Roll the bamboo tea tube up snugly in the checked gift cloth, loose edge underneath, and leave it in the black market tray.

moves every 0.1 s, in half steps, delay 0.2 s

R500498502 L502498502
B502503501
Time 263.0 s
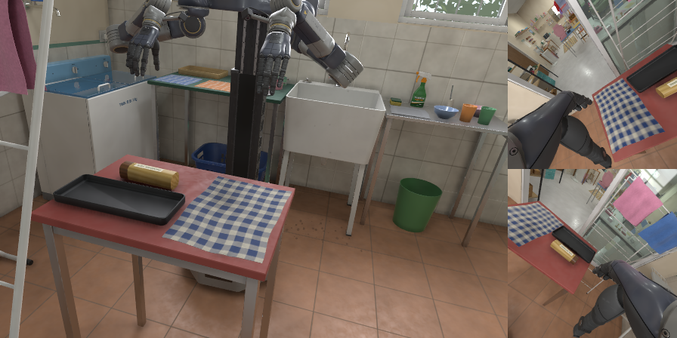C525 R419555545500600500479500402096t515488623i521606624m504606625r487607622l472604602e372541616 L514547482500600500522500598096t515512623i521394624m504394625r487393622l472396602e580539534

B507510502
R504500500 B514520504
L508504495 B521530506
B526538508
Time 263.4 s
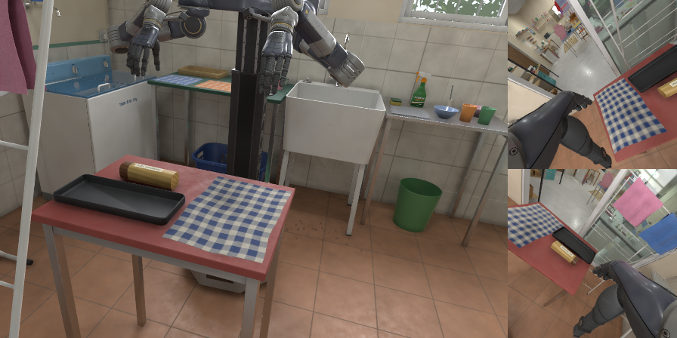C525 R422555541501600500479500402096t515488623i521606624m504606625r487607622l472604602e375540611 L517546479501600499521500598096t515512623i521394624m504394625r487393622l472396602e584539530

B530545510
B533549511
B535552511
B536552511
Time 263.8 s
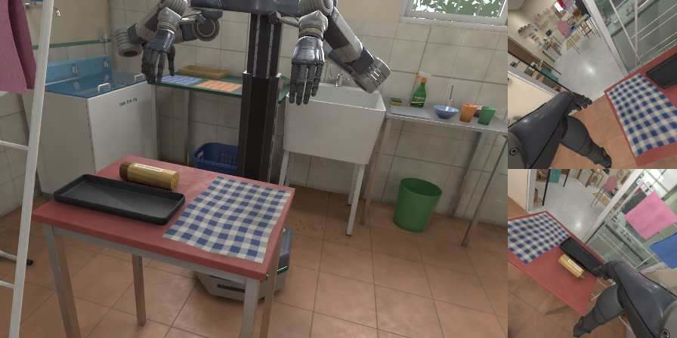C525 R442555521500600500482500402096t515488623i521606624m504606625r487607622l472604602e392540590 L539547462500600500518500598096t515512623i521394624m504394625r487393622l472396602e603539516

B535551511
B532547510
B528542509
B524534508
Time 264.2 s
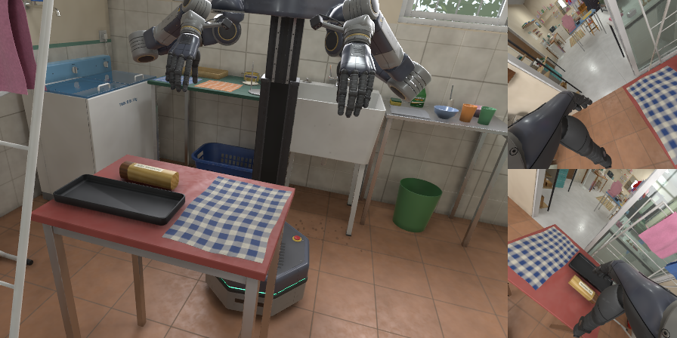C525 R464555499500600500485500401096t515488623i521606624m504606625r487607622l472604602e412541568 L563547443500600500515500599096t515512623i521394624m504394625r487393622l472396602e625539500

B518526506
L493496507 B511517504
B505507501
hold
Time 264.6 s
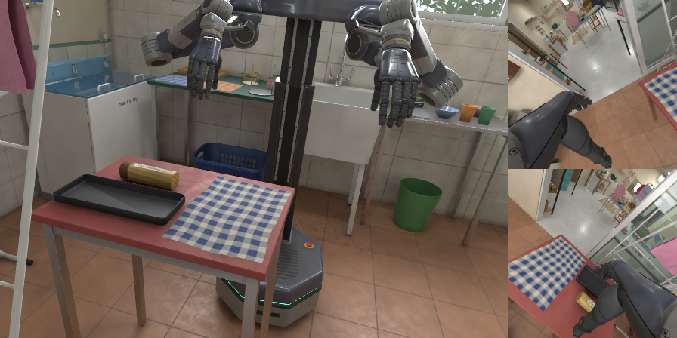C525 R477555488500600500487500401096t515488623i521606624m504606625r487607622l472604602e423541556 L578547434500600500513500599096t515512623i521394624m504394625r487393622l472396602e638539492

hold
hold
hold
hold
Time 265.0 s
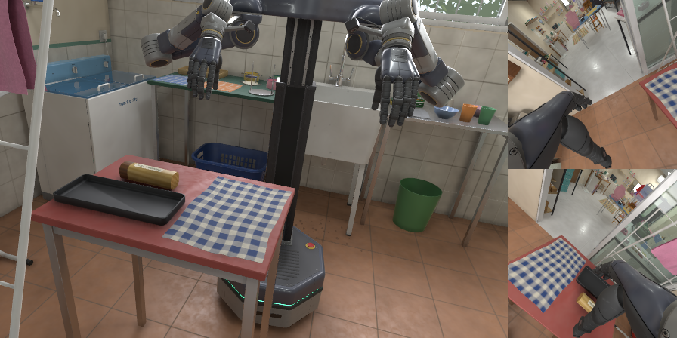C525 R476555489500600500487500401096t515488623i521606624m504606625r487607622l472604602e423541555 L576547434500600500513500599096t515512623i521394624m504394625r487393622l472396602e638539491

hold
hold
hold
R488510501t500503501i500497501m500497500r500497500l500498501
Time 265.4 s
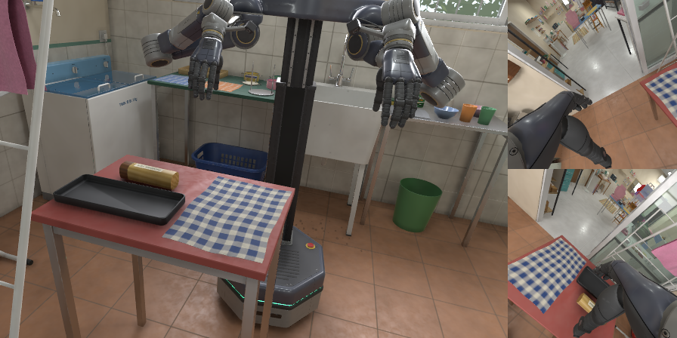C525 R477555488500600500487500401096t515488623i521606624m504606625r487607622l472604602e423541555 L577547434500600500513500599096t515512623i521394624m504394625r487393622l472396602e638539491

R476524496500502500500t500511501i500489501m500488500r500488500l500491504
R459540491500504500500t500512501i500489501m500488500r500488500
R443556487500504500500i500492500m500495500r500494500l500496502
R431566486500504500500t500506501i500498500m500499500r500495500l500496502e517548565
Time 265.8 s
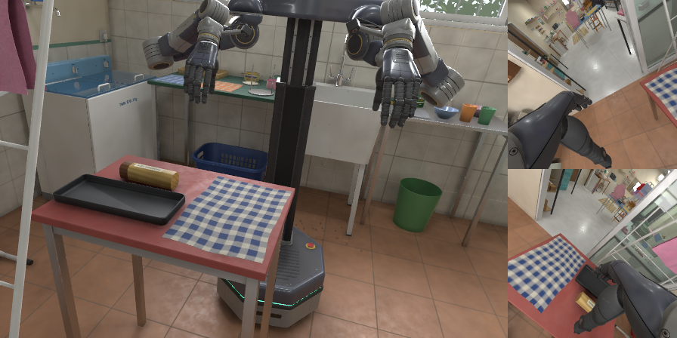C525 R472560487500600500486500401084t515498625i521595626m504596625r488596622l472597606e424546561 L577547434500600500513500599096t515512623i521394624m504394625r487393622l472396602e638539491

R427568486498506500500t500502500i500498500m500497500r500497500e523542560
R428568484498506500500t500507500i500497500m500498500e524538550
R428570484498506502500t500514500i500493501m500496500e523534538
R430570484500506502500t500501500i500499500m500499500e521532530
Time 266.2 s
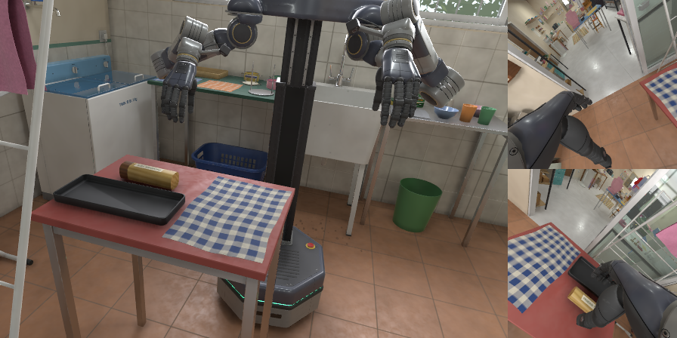C525 R456576483501600500482500402074t515503625i521592626m504593625r488592622l472593608e429556574 L577547434500600500513500599096t515512623i521394624m504394625r487393622l472396602e638539491

R433572485500506500500t500495500m500498500l501499501e522528522
R441576487498506500500e524528518
R451580490l501500500e523530512
R465572495498504500500l500501500e521528506
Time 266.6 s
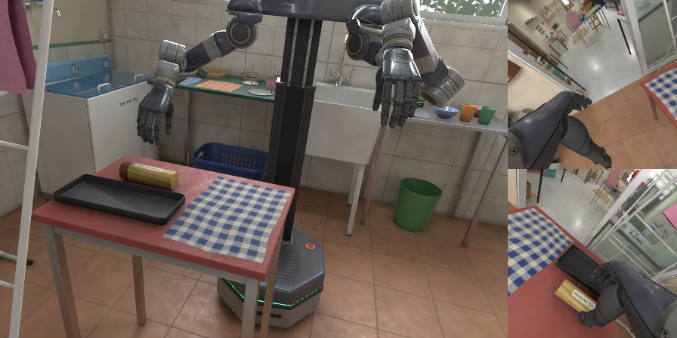C525 R441592479500600500478500403072t515504625i521591626m504592625r488592622l472592608e434562580 L577547434500600500513500599096t515512623i521394624m504394625r487393622l472396602e638539491

R478558498e516522503
R490534499500502502500
R496514500500502502500
hold
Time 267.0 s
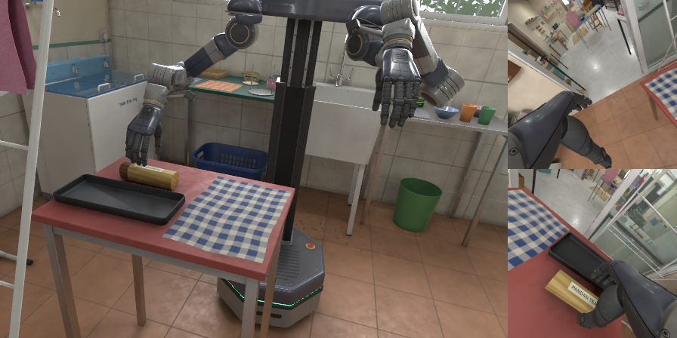C525 R435605478500600500476500403073t515503625i521591626m504591625r488592622l473593608e438567581 L577547434500600500513500599096t515512623i521394624m504394625r487393622l472396602e638539491

hold
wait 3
R502496502
hold
hold
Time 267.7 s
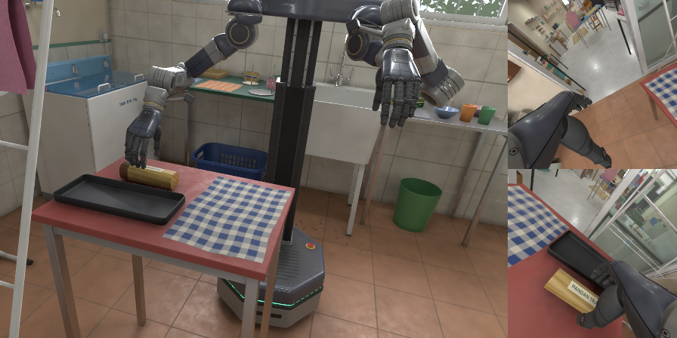C525 R435606478500600500475500403073t515503625i521591626m504591625r488592622l473593608e438567581 L577547434500600500513500599096t515512623i521394624m504394625r487393622l472396602e638539491

hold
R504510500
R508522497t500502500i500497500m500496500r500496500l500496501
R508538499t500510500i500489500m500488500r500488500l500488501
R504548500i500489500m500488500r500488500l500488501
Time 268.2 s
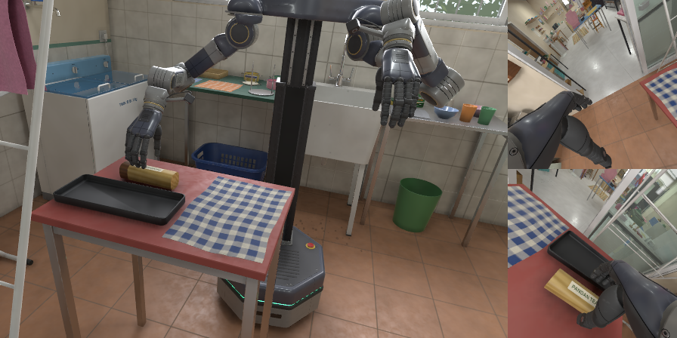C525 R435607478500600500475500403073t515503625i521591626m504591625r488592622l473592608e439568581 L577547434500600500513500599096t515512623i521394624m504394625r487393622l472396602e638539491

R502542502t500509500i500489500m500488500r500488500l500492499
R502530502t500509500i500488500m500488500r500488500l500491499
R500516502t500509500i500488500m500488500r500488500l500490500
Rt500502499i500499499m500500499r500496500l500496500
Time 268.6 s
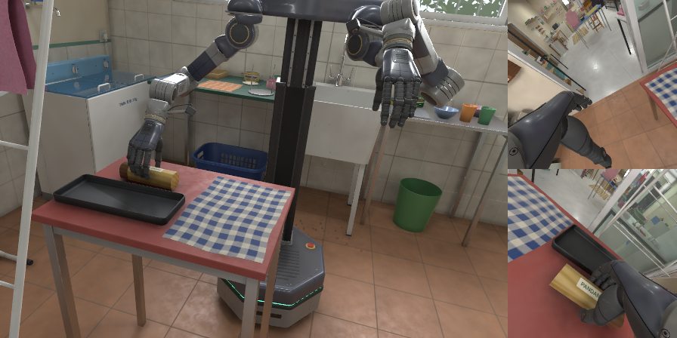C525 R436616477500600500475500403049t515513625i521578626m504577625r488578622l473578609e442572581 L577547434500600500513500599096t515512623i521394624m504394625r487393622l472396602e638539491

Rt501512498i500498499m500501499
Rt501521496i500494498m500499498
Rt501522496i500491498m500496498r500497499
Rt501523496i500487498m500492498l500499500
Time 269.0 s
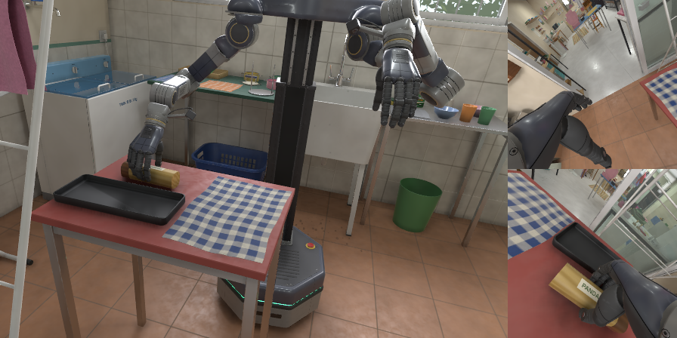C525 R436618477500600500475500403047t515514624i521576625m504575625r487573622l473573609e442572581 L577547434500600500513500599096t515512623i521394624m504394625r487393622l472396602e638539491

Rl500497500
hold
Rt500522496
hold
L500500502t500496501i500504501m500504500r500504500l500503502
R502488502 L497510508500502500500t500489501i500512501m500512500r500512500l500509505
R504472500e488486497 L493524515500506500500i500513501m500512500r500512500
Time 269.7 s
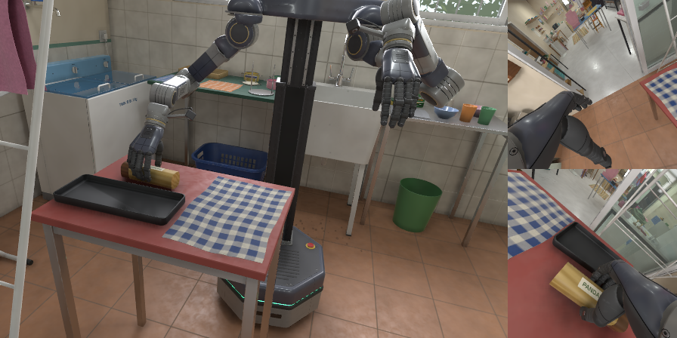C525 R436618477500600500475500403045t516515624i521575625m504575625r487574622l473571609e442572581 L577547434500600500513500599096t515512623i521394624m504394625r487393622l472396602e638539491

R513450493 L488542525500510500500t500487500i500511500m500512500r500512500l501509504
R529436486 L481558536500514500500t500488500i500511500m500512500r500512500l501510503
R554442472 L477566540500518500500t500487500i500511500m500512500r500512500l500510502
R577460456 L477570540500518500500t500487500i500511500m500512500r500512500l500512501
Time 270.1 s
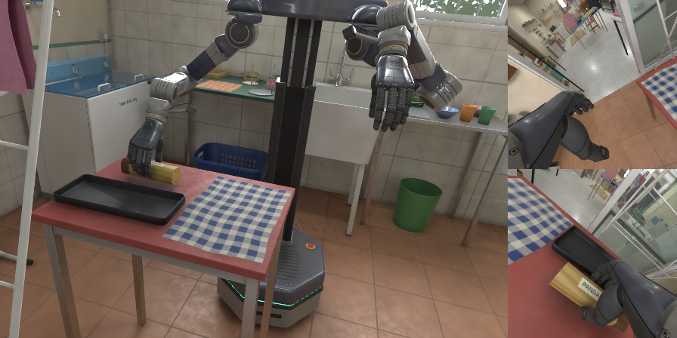C525 R438610476500600500475500403045t516515624i521575625m504575625r487573622l473571609e439569579 L574554438500600500519500598074t515498624i521410626m504409625r488408622l472406608e639546494

R594480444e495502418 L477572540500518500500t500499500i500502500m500504500r500506500l500506500e509548533
R603496439e503504409 L477572540500518500500t500492500i500503500m500502500r500505500l500505500e507546536
R605500439e512506405 L475572542500518502500t500499500i500504500m500503500r500503500e503548538
R606502441e522504402 L475572542500518502500t500496500i500505500m500505500r500504500l500504500e501546540
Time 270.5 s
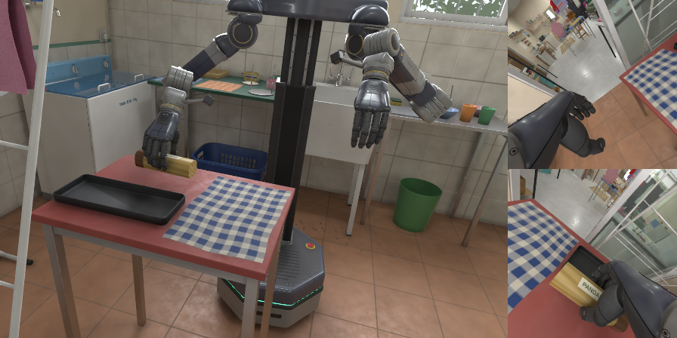C525 R456604465500600500475500403045t516515624i521575625m504575625r487573622l473571609e438570562 L569570446501600500532500595052t515487624i521420626m504420625r488421622l473419609e640557502

R606502441e530498399 L475570542500518500500i500501500m500501500
R606502441e536494399 L475570542500518500500t501486498i500507499m500503499
R604508441e544492404 L475572542500518500500t500498500i500502500m500502500
R598516444e549492414 L477570540500518500500t500493499i500505499m500504500
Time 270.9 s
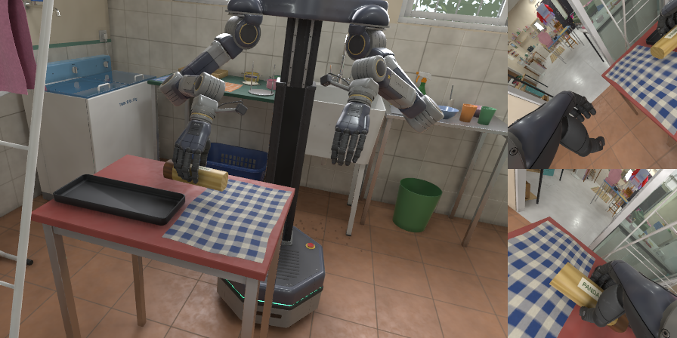C525 R479604452500600500475500403045t516515624i521575625m504575625r487573622l473571609e444569540 L563586455500600500545500589044t515483624i521424626m504423625r488425622l472423609e640567511

R579532455e547498438 L479560536500516500500t499505500i500498500m500501500
R556546469e541504463 L484546527500512500500t499504500
R531546485t499522496i499487498m501493499e527508484 L489526517m500499500
R512538497e514510497 L495510508500502500500
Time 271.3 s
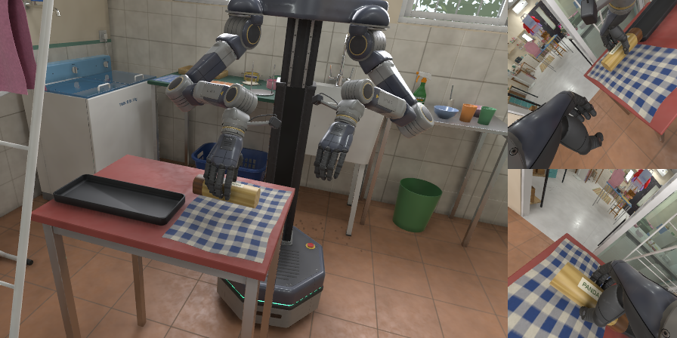C525 R498610440500600500475500403045t516515624i521575625m504575625r487573622l473571609e454569526 L558601463500600500556500583036t515478624i521427625m504426625r488425622l473423609e640573519

R502524500 L498502504
R500512502t499517497i500491498m500495499r501497499
Rt500506500i500497500m500498500r500499500
R500500502500502500500t500499500i500501500m500501500r500501500l500501500
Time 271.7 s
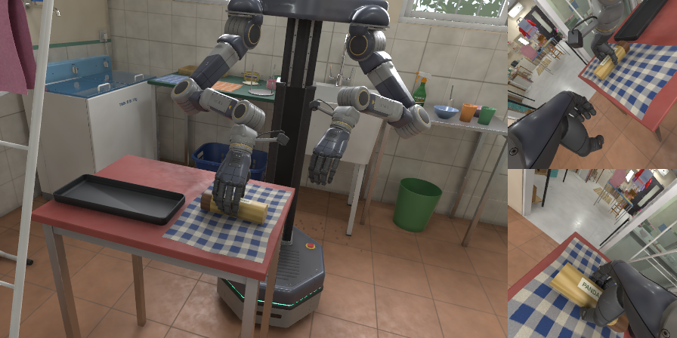C525 R500618439500600500475500403045t515515624i521575626m504575626r487573622l473571609e456570526 L557603464500600500558500582040t515481624i521426625m504426625r488425622l473423609e640574520

Rt500498500i500502500m500502500r500502500l500503500
Rt500498500i500504500m500504500r500504500l500504500
R500500502t500497500i500504500m500505500r500505500l500505500
Rt500495500i500507500m500507500r500509500l500513500
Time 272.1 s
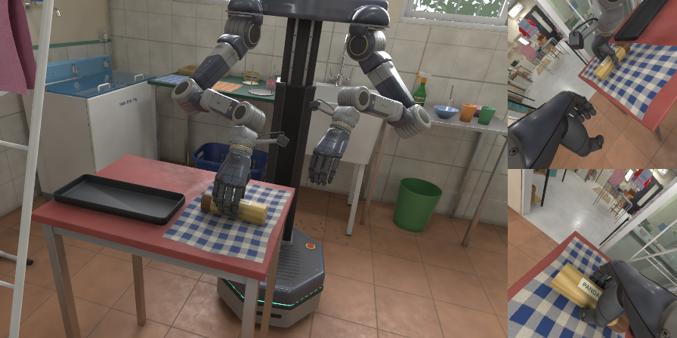C525 R501618439500600500474500403050t515512624i521577626m504576626r487575622l473572609e457571526 L557603464500600500558500582040t515481624i521426625m504426625r488425622l473423609e640574520

Rt500498500i500505500l500511500
hold
Rt500501500l500502500
Rl500501500
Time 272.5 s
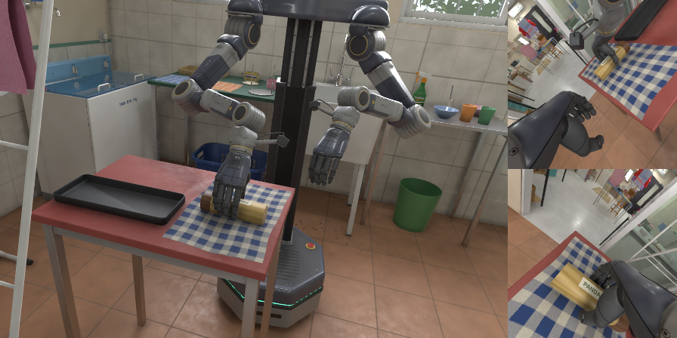C525 R501618439500600500474500403060t515509624i521584626m504583626r487584622l473585609e457571526 L557603464500600500558500582040t515481624i521426625m504426625r488425622l473423609e640574520

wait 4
L500498504
hold
hold
hold
R500486502
R498472504t500504500i500497500m500495500r500496500l500496500
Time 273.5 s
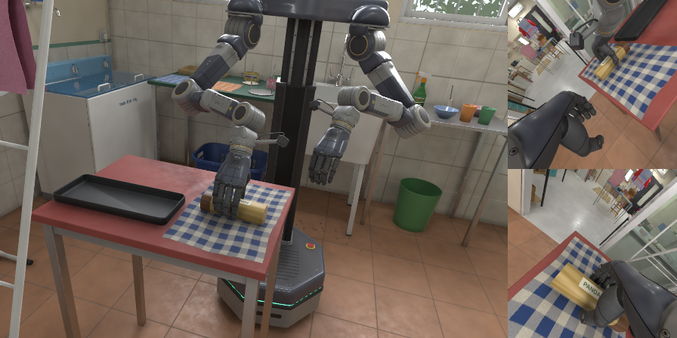C525 R501618439500600500474500403060t515509624i521584626m504584626r487584622l473586609e457571526 L557603464500600500558500582040t515481624i521426625m504426625r488425622l473423609e640574520

R495454516500498500500t500505500i500490500r500495500 L498500504
R493444533500494500500t500505500m500494500r500495500l500496500 L492504505
R487454559500490500500t500504500i500495500m500494500r500495500l500496500e465498537 L477510510
R479472584500486500500t500504500i500498500r500495500l500496500e459508564 L461518515
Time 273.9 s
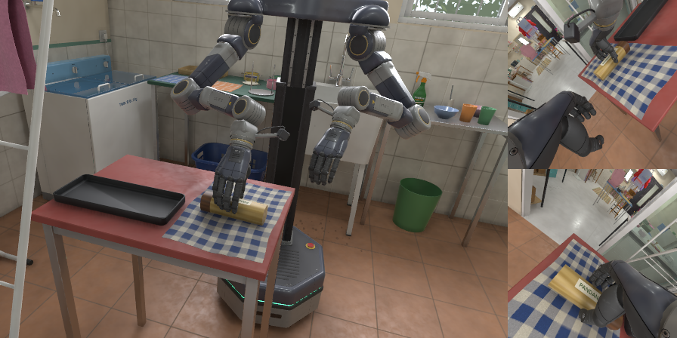C525 R500611441500600500476500403051t515513624i521578626m504579626r487581622l473582609e454570527 L557603465500600500558500582040t515481624i521426625m504426625r488425622l473423609e639575520

R474492598500484500500t500504500l500496500e463522587 L449526518
R474510604502484500500t500501500e470526605 L441530519
R476526604502482500500t500506499i500496499m500498499e477520614 L438532521
R478536600500482500500t500502500i500500499m500500499e480508620 L440532521
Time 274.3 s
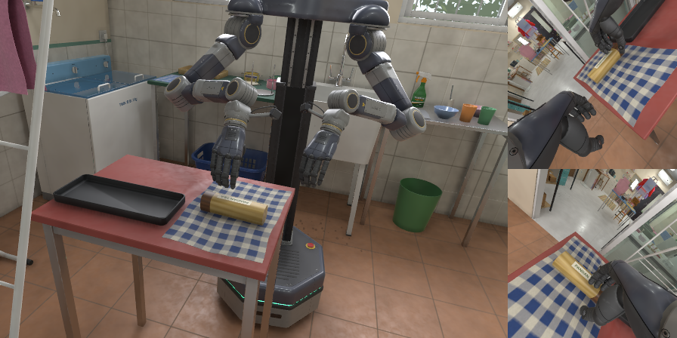C525 R495606459500600499486499401042t515517624i521574626m504574626r487575622l473577609e446573546 L548608467500600500558500582040t515481624i521426625m504426625r488425622l472423609e632578517

R481544592500484500500i500501500m500501500e481496610 L449534518
R484546578502486500500 L461534513
R488542551502492500500 L477532508
R496532528502496500500 L492526503
